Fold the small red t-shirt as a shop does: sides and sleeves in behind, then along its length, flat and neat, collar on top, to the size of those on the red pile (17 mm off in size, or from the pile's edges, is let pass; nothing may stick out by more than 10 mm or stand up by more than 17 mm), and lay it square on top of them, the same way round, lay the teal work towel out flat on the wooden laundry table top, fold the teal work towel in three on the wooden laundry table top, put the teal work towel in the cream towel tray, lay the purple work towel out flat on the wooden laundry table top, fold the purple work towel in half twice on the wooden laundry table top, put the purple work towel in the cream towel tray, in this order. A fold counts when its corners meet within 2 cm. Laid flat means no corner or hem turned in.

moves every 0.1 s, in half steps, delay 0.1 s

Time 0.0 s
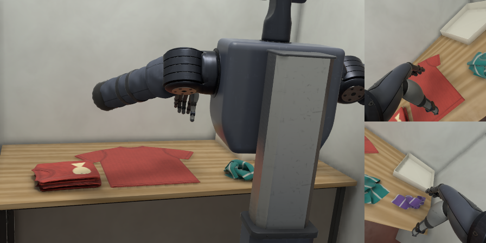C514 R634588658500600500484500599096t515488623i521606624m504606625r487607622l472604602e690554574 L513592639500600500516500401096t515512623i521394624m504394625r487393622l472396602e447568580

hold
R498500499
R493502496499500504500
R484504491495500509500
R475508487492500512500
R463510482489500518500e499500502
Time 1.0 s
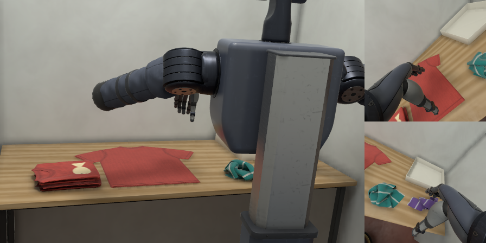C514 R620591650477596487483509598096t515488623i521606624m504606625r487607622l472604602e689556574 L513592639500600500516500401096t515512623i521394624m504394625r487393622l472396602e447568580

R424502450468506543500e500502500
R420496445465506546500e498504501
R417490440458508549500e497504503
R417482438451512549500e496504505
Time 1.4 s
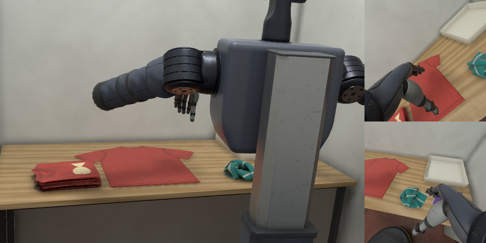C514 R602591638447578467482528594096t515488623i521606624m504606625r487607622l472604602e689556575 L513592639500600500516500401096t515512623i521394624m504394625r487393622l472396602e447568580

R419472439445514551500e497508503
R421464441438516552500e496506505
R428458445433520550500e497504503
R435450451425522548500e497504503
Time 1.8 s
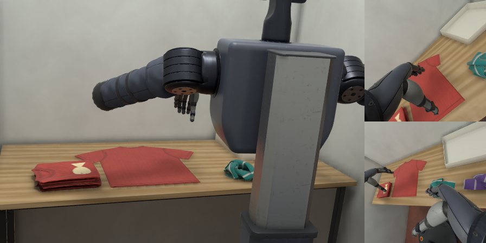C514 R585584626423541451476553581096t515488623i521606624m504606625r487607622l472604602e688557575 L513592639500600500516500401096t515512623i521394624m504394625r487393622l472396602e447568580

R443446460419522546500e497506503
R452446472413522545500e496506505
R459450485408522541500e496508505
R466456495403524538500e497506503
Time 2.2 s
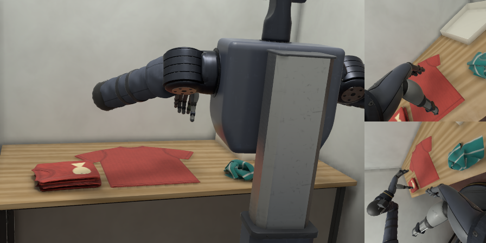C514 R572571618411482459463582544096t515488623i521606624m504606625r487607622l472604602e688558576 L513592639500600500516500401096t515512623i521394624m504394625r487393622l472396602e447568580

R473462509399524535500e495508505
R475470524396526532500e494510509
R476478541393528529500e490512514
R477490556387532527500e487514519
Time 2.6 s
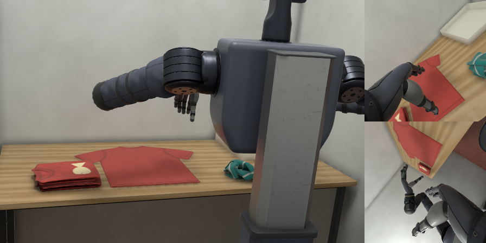C514 R565560623419443513441579482096t515488623i521606624m504606625r487607622l472604602e686561579 L513592639500600500516500401096t515512623i521394624m504394625r487393622l472396602e447568580

R476504564384534524500e483516524
R477524560383534520500e480516530
R477540546386532515500
R479556525390528509500
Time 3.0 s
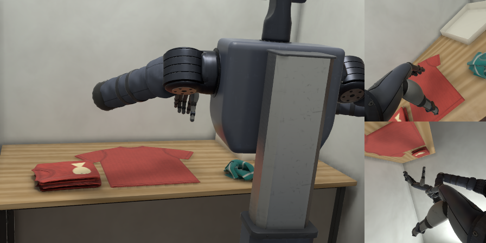C514 R561562637437463568423540450096t515488623i521606624m504606625r487607622l472604602e683563583 L513592639500600500516500401096t515512623i521394624m504394625r487393622l472396602e447568580

R481566503391526506500
R482572483396524501500
R483572464402520494500
R487568449408518489500e477496533
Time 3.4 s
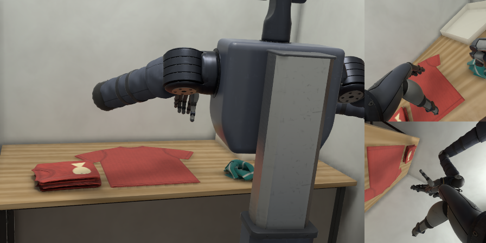C514 R557581638455534582411491455096t515488623i521606624m504606625r487607622l472604602e676567591 L513592639500600500516500401096t515512623i521394624m504394625r487393622l472396602e447568580

R492564438415518485500e477496531
R498558431422516483500e479498525
R503548426431514481500e479498523
R510538426438512477500
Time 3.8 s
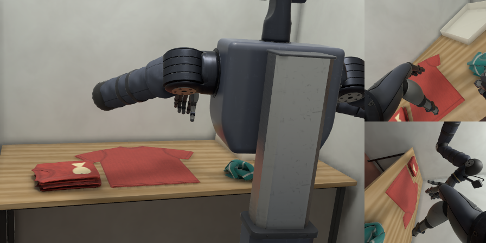C514 R556596623471581550405479477096t515488623i521606624m504606625r487607622l472604602e671566597 L513592639500600500516500401096t515512623i521394624m504394625r487393622l472396602e447568580

R513530431446510477500
R513524437454508477500
R515518444462506479500
R515512452470506481500
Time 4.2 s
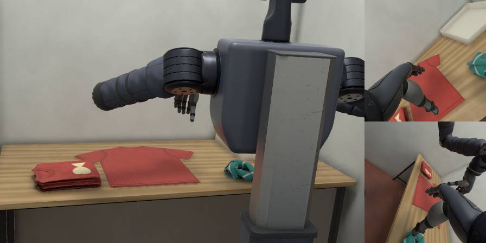C514 R559603609486597521401488490096t515488623i521606624m504606625r487607622l472604602e668566600 L513592639500600500516500401096t515512623i521394624m504394625r487393622l472396602e447568580

R512508462475504485500
R512506472482502489500
R509504484490502491500
R505500491495502495500
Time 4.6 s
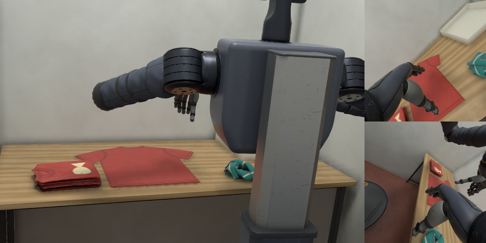C514 R563605599499600501400499494096t515488623i521606624m504606625r487607622l472604602e666566602 L513592639500600500516500401096t515512623i521394624m504394625r487393622l472396602e447568580

hold
hold
R498500501
hold
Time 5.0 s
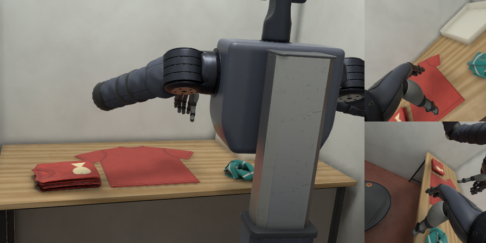C514 R563605599500600500400500495096t515488623i521606624m504606625r487607622l472604602e666566602 L513592639500600500516500401096t515512623i521394624m504394625r487393622l472396602e447568580

R500500500 B503500503
B513500510
B528500521
L496504507 B541501531
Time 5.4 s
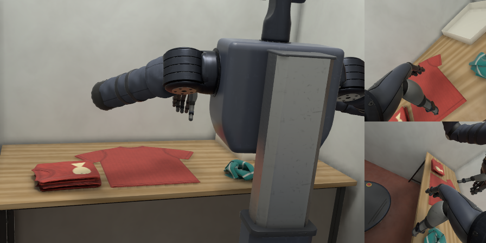C514 R561604603500600501400500492096t515488623i521606624m504606625r487607622l472604602e663566611 L509591642500600501519501402096t515512623i521394624m504394625r487393622l472396602e445568583

R495504511 B551502539
B557502543
B560502544
B558502544
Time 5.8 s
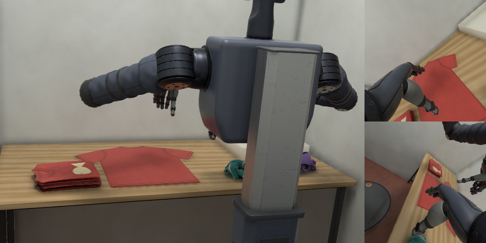C514 R547605624500600500402500482096t515488623i521606624m504606625r487607622l472604602e650566637 L491592657500600500529500404096t515512623i521394624m504394625r487393622l472396602e436568588

B553502540
B544502533
B532501523
B517500511
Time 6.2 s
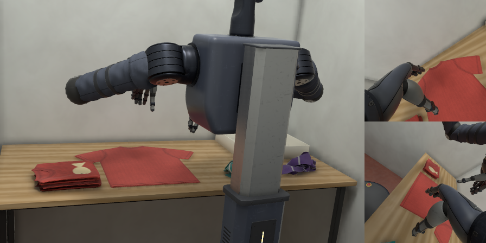C514 R530605643500600500405500470096t515488623i521606624m504606625r487607622l472604602e630566669 L471593670500600499540499408096t515512623i521394624m504394625r487393622l472396602e423568595

hold
L508494492
hold
hold
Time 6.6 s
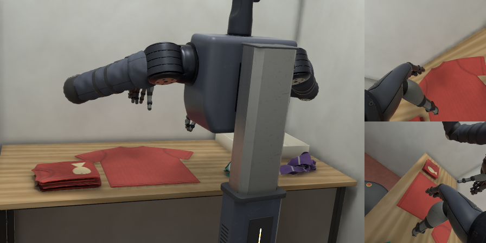C514 R529605644500600500405500469096t515488623i521606624m504606625r487607622l472604602e627566674 L470592670500600500541500409096t515512623i521394624m504394625r487393622l472396602e421568596

hold
hold
hold
hold
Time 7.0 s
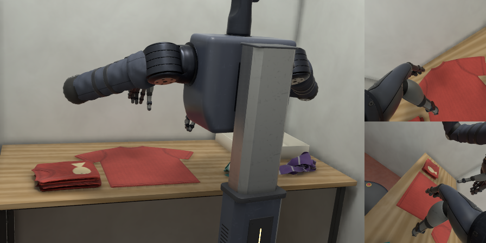C514 R528605644500600500405500469096t515488623i521606624m504606625r487607622l472604602e627566674 L469592671500600500541500409096t515512623i521394624m504394625r487393622l472396602e421568597

hold
hold
R500504500 L500504500
R500516500e500516500 L500514500e500516500
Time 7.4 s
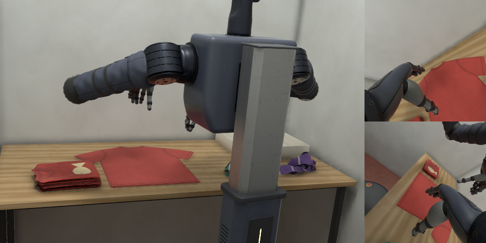C514 R528605644500600500405500469096t515488623i521606624m504606625r487607622l472604602e627566674 L469593671500600500541500409096t515512623i521394624m504394625r487393622l472396602e421568596

R500530500e500532500 L501530498e500532500
R500544500e500542500 L500546500e501544498
R500550500e501546498 L499552502e501546498
R500552500e501548498 L500552500e501546498
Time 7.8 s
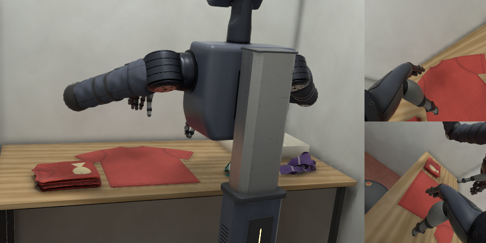C514 R528614644500600500405500469096t515488623i521606624m504606625r487607622l472604602e627575674 L469602671500600500541500409096t515512623i521394624m504394625r487393622l472396602e421576596

R500546500e501544498 L501546498e501544498
R501538498e500538500 L501538498e500540500
R501536498e500538500 L500536500e499538502
R500538500e500540500 L500538500e499540502
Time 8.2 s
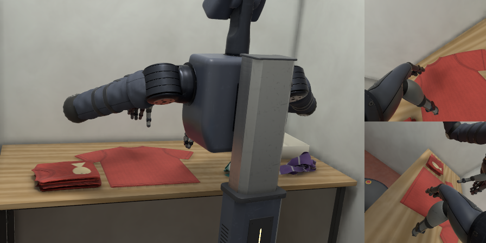C514 R528623644500600500405500469096t515488623i521606624m504606625r487607622l472604602e627584674 L469611670500600500541500409096t515512623i521394624m504394625r487393622l472396602e421585596

R499534502e499538502 L500532500e499538502
R500518500e499526504 L500518500e499526504
hold
hold
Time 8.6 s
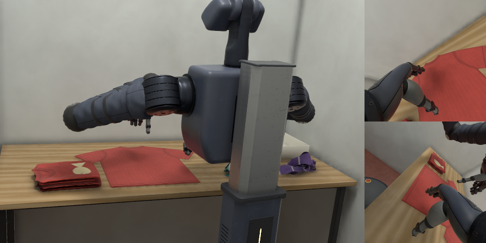C514 R528628644500600500405500469096t515488623i521606624m504606625r487607622l472604602e627589674 L469615671500600500541500409096t515512623i521394624m504394625r487393622l472396602e421591597

R500500500
hold
Rt500501500i500499500m500499500r500499500 Lt500499500i500501500m500501500r500501500
R500502500t500509501i500491501m500491500r500491500l500493504 Lt500491501i500509501m500509500r500509500l500507504
Rt500512501i500487501m500488500r500488500l500491505 L501500502500502500500t500488501i500513501m500512500r500512500l500509505
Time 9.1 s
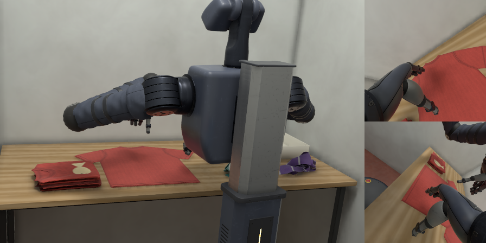C514 R528628644500600500405500469096t515488623i521605624m504606625r487607622l472604602e627589674 L469615670500600500541500409096t515512623i521395624m504394625r488393622l472396602e421591596

R501502498t500515501i500486501m500488500r500488500l501491504 L505500505500506500500t500485501i500514501m500512500r500512500l501509504
R499502498t500513500i500488500m500488500r500488500l501490504 L508500508500510500500t500487500i500512500m500512500r500512500l501510504
R499504498t500512500i500489500m500488500r500488500l500492502 L511500511500514500500t500488500i500511500m500512500r500512500l500508502
R499506496t500513500i500489500m500488500r500488500l500487502 L513500514500516500500t500487500i500511500m500512500r500512500l500513502
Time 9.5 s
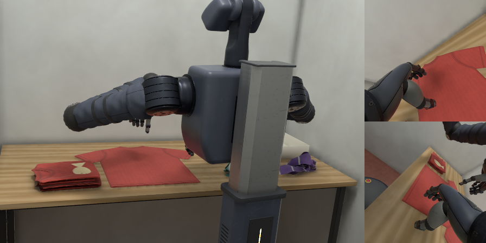C514 R528628644500600500405500469070t515505624i521588626m504591625r488591622l473593608e627589674 L470615672500600500537500407070t515495625i521412626m504409625r488408622l473407608e421591597

R497506495t500512500i500488500m500488500r500488500l500487500 L516502517500520500500t500488500i500512500m500512500r500512500l500513500
R498506493t500510500i500489500m500488500r500488500l500489500 L521502522500524500500t500490500i500511500m500512500r500512500l500511500
R497508495t500507500i500494500m500495500r500495500l500496500 L525502523500528500500t500493500i500506500m500505500r500505500l500504500
R498508493t500502500i500496500m500495500r500495500l500496500 L524504525502528501500t500498500i500504500m500505500r500505500l500504500
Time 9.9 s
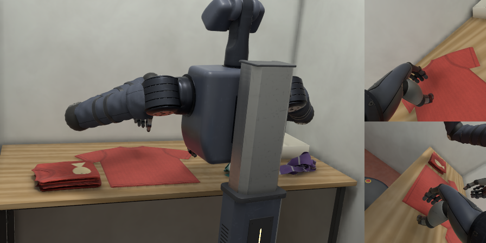C514 R528630643500600500405500469038t515520624i521572626m504574625r488574622l472576609e626591674 L474616676500600499520499402038t515480624i521428626m504426625r488426622l473424609e423591600

R498508493t500499500i500499500m500499500 L524506525501528498500t500501500i500501500m500501500
R498508493t500508498i500494499m500496499 L526506526501530498500t500492498i500506499m500504499
R496508493t500501500i500499500m500499500 L529506524500530500500t500499500i500501500m500501500
R496508493t501509498i500496499m500497499 L529508524500530500500t500491498i500504499m500503499
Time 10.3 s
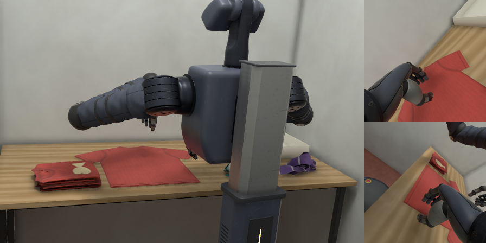C514 R527632641500600500405500469029t515525624i521568625m504571625r488571622l472573609e625592674 L480617682500600500498500400030t515475624i521432625m504429625r488429622l473427609e425591603

R498510493t500498501i500503500m500500501 L528508526502530501500t500502500i500497500m500500501
R498510493 L528510526502528499500t500502500
R498508493m500501500 L531510525501528498500t500504501m500499500
R497508495 L531512525500528500500
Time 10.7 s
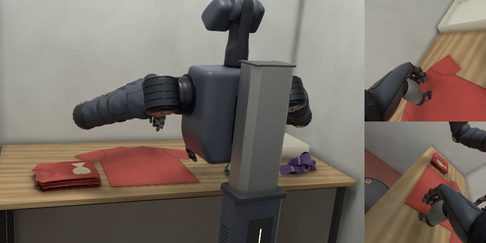C514 R527634640500600500405500469031t515524624i521570625m504570626r488571622l472573609e624594674 L486619687500600500476500403031t515475624i521430625m504430626r488429622l473427609e428591607

R497508495 L531512525500530500500
R498508493 L531512525500530500500
R496508493 L532514525502528501500
R496508493 L532516525502528499500e522496525
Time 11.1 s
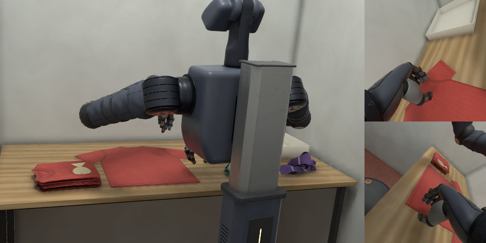C514 R526635639500600500405500469032t515524625i521570625m504571625r488571622l472573609e623596673 L493621693500600499455499411032t515476624i521430625m504430625r488429622l473427609e433592612

R498508493 L532516525501530498500
R498508493 L532516527500530500500
R498510493 L534518526500528500500
R497508495 L534518526500528500500
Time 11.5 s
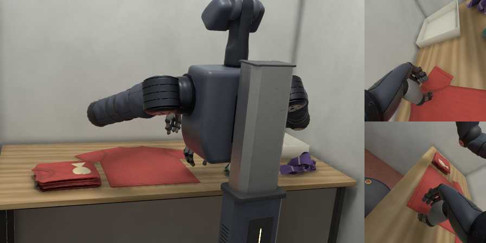C514 R525637637500600500405500469032t515524625i521570625m504571625r488571622l472573609e622597673 L499625698500600500439500421032t515476624i521430625m504430625r488429622l473427609e437591617

R497508495 L534520526500530500500
R498508493 L534520526502530499500
R498508493 L535522524502528499500
R496508493 L535522524500528500500
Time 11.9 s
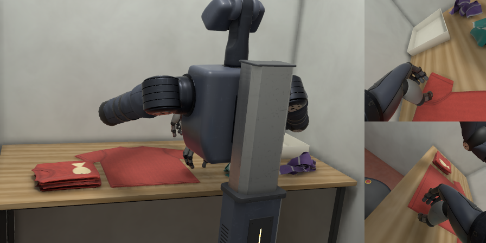C514 R525639636500600500405500469032t515524625i521570625m504571625r488571622l472573609e621599672 L508630704500600500421500439032t515476624i521430625m504430625r488429622l473427609e448592625

R496508493 L534522526500528500500
R498508493 L532522525500528500500
R500508494 L530526520502524501500
R499506496 L528526518502520501500e547490525
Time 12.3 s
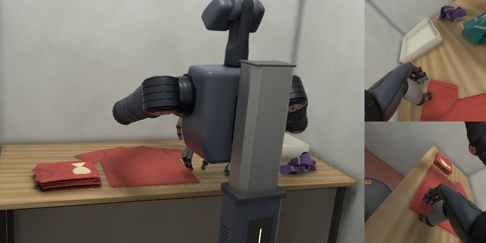C514 R524641635500600500405500469032t515524625i521570625m504571625r488571622l472573609e620600672 L515635709500600499410500456032t515476624i521430625m504430625r488429622l473427609e461591631

R497504495 L523526515500516500500e540484521
L517526513500512500500e535484518
R499502498 L512524509502508501500e525490513
L509516506502506501500e519492507
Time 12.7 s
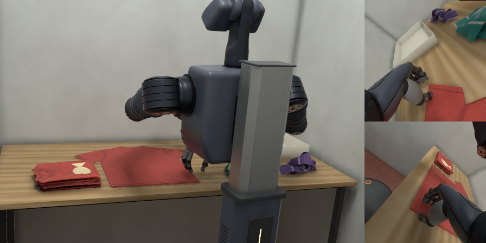C514 R524642634500600500405500469032t515524625i521570625m504571625r488571622l472573609e620601672 L520641713500600499406500467032t515476624i521430625m504430625r488429622l473427609e468588635

Le509494506
L502502501
hold
R500500500
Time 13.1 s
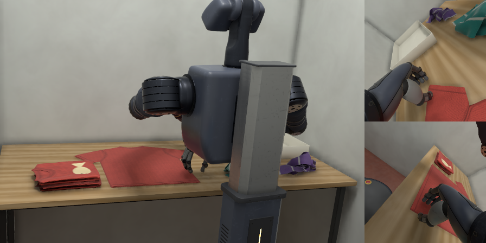C514 R524642634500600500405500469032t515524625i521570625m504571625r488571622l472573609e620601672 L521642713500600500405500469032t515476624i521430625m504430625r488429622l473427609e469587635

hold
R500510494 L498508501
R500522485 L496522505e513498506
R500528485 L496528505e514494508
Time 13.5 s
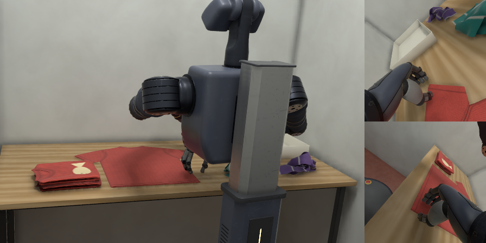C514 R524644632500600500405500469032t515524625i521570625m504571625r488571622l472573609e620603671 L520644714500600500405500469032t515476624i521430625m504430625r488429622l473427609e471587636

R500526494 L499524504e512500503
R500522500 L500520500e509502505
R500518500 L500516500e507500504
R500512500 L498512501500500500500
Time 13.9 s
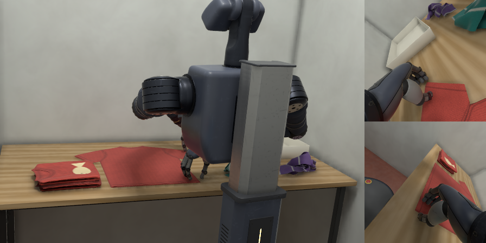C514 R523649632500600500405500469032t515524625i521570625m504571625r488571622l472573609e620604669 L520649714500600500405500469032t515476624i521430625m504430625r488429622l473427609e472587636

R500508500 L500508500
R500506500 L501506498
hold
R500506500m500500501 L500506500
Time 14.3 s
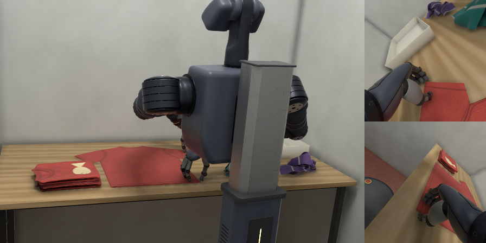C514 R523650631500600500405500469031t515524625i521570625m504570625r488571622l472573609e620605669 L520650714500600500405500469032t515476624i521430625m504430625r488429622l473427609e473587636

hold
Ri500501501m500501501
hold
R502506501
R502506501498500501500t500506500i500496501m500496501r500495500l500495500 L498506499t500496500i500504500m500504500r500505500l500505500
R500506500496500505500i500495500m500496500 L496506499
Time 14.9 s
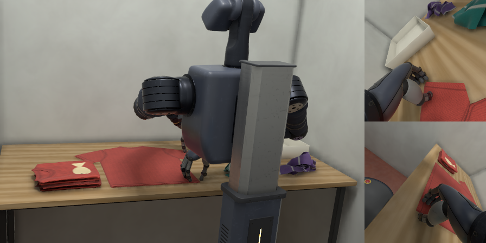C514 R523650631499600500405500469031t515524625i521569625m504569625r488571622l472573609e620605669 L520650714500600500405500469032t515477624i521430625m504430625r488429622l473427609e474587636

R498506499498500506500i500494500m500495500r500495500l500495500 L494506498t500496500i500504500m500504500r500505500l500505500
R498506499t500505500i500493500m500494500r500495500l500495500 L494506498t500496500i500504500m500504500r500505500l500505500
R494508498i500494500r500495500l500495500 L494506498i500504500m500504500r500505500l500505500
R492508500498500499500t500506500i500493500m500495500r500495500l500495500 L492506498t500496500i500504500m500504500r500505500l500505500
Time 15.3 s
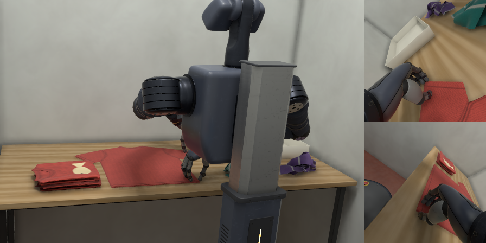C514 R523650631496600499405496469020t515527625i521562626m504563626r488563622l472566609e621605668 L519650714500600500405500469023t515473624i521435625m504435625r488436622l472434609e472587636

R492508500t500509499i500493499m500494500r500494500l500495500 L492506498t500496500i500504500m500504500r500505500l500505500
R492508500t500510499i500493500m500494500r500495500l500495500 L492506498t500496500i500504500m500504500r500505500l500505500
R494508498t500510499i500493500m500494500r500494500l500495500 L494506498t500497500i500505500m500504500r500505500l500505500
R494508498t500508499i500494499m500494499r500494500l500495500 L494506498t500497500i500505500m500504500r500505500l500505500
